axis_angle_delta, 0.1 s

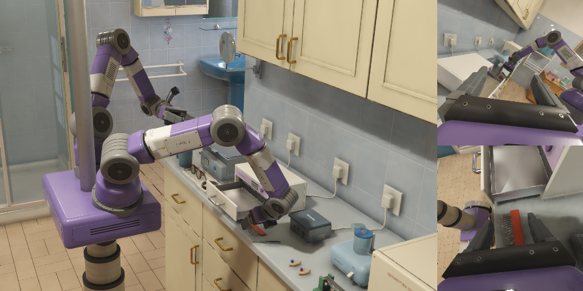R 468 -211 33, 0 72 -70, 100 0 0, 73. L 388 159 287, 32 -94 -7, -90 -33 28, 94. Camera -368 -1601 905, 42 84 -35, 90 -44 2

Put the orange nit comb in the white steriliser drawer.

right position: 0.0 0.2 -1.2; rotation: -0.37 -0.85 -0.37 0.1
left position: 0.0 0.0 0.0
